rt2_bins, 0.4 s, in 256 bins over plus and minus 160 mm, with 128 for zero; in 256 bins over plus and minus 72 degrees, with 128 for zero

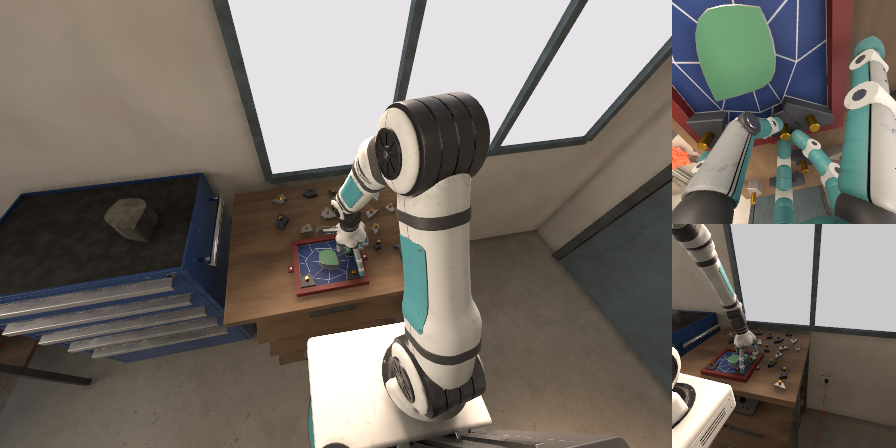R 485 42 49, 6 -12 -99, 41 -90 14, 15, tips 0 -16 146, 105 -34 136, 10 13 147, -9 12 146, -98 -32 140. Base. Camera 16 176 804, 61 -10 -79, -16 -99 0

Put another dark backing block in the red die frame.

0 129 128 140 128 128 128 229 128 128 128 131 127 125 127 127 127 128 128 128 121 126 123 128 128 128
